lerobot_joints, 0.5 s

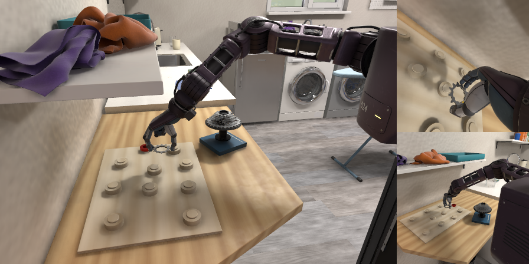R joints 100 23 -123 82 62 -46 77, 625 -77 960, 1 0 -100, 100 3 1, 49, tips 13 9 105, 20 71 105, 5 70 105, -8 35 51, -18 34 46. Torso joints 706. Base. Camera 463 583 1335, 8 -90 -44, -100 -8 0
{"j1.pos": 99.5, "j2.pos": 23.4, "j3.pos": -122.8, "j4.pos": 82.4, "j5.pos": 62.0, "j6.pos": -45.9, "j7.pos": 76.9, "grip.pos": 61, "thumb_x.pos": 12.8, "thumb_y.pos": 8.7, "thumb_z.pos": 104.6, "index_x.pos": 20.0, "index_y.pos": 70.8, "index_z.pos": 105.4, "middle_x.pos": 5.1, "middle_y.pos": 70.3, "middle_z.pos": 105.4, "ring_x.pos": -8.3, "ring_y.pos": 34.5, "ring_z.pos": 50.6, "little_x.pos": -18.0, "little_y.pos": 33.8, "little_z.pos": 45.8, "t1.pos": 705.9, "forward.pos": 0.0, "left.pos": 0.0, "turn_left.pos": 0.0}

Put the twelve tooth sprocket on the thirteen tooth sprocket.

{"j1.pos": 109.9, "j2.pos": 42.0, "j3.pos": -124.1, "j4.pos": 109.4, "j5.pos": 56.5, "j6.pos": -58.2, "j7.pos": 87.9, "grip.pos": 42, "thumb_x.pos": 12.9, "thumb_y.pos": 13.8, "thumb_z.pos": 104.5, "index_x.pos": 19.8, "index_y.pos": 68.1, "index_z.pos": 105.4, "middle_x.pos": 5.1, "middle_y.pos": 68.2, "middle_z.pos": 105.1, "ring_x.pos": -8.3, "ring_y.pos": 34.7, "ring_z.pos": 50.5, "little_x.pos": -17.7, "little_y.pos": 33.8, "little_z.pos": 45.7, "t1.pos": 704.6, "forward.pos": -0.2, "left.pos": -0.1, "turn_left.pos": 0.0}
